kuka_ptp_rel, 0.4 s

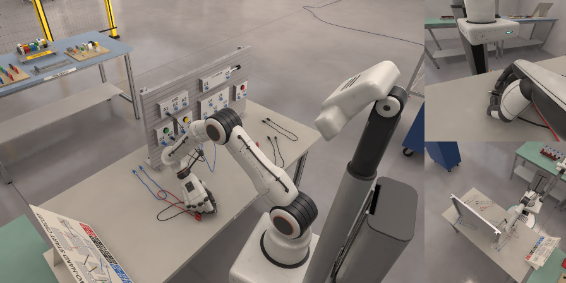R joints 11 51 92 -148 -103 79, 422 -123 1, -40 -37 -84, -68 73 1, 10, tips 24 44 155, 25 90 157, 9 62 105, -14 57 94, -30 56 85. Torso joints 531. Base. Camera -31 654 1093, 40 -67 -63, -85 -52 1

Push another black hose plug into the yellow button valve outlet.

PTP_REL {A1 -0.23, A2 0.59, A3 -0.60, A4 0.18, A5 -0.02, A6 0.15}
GRIP(10.2)
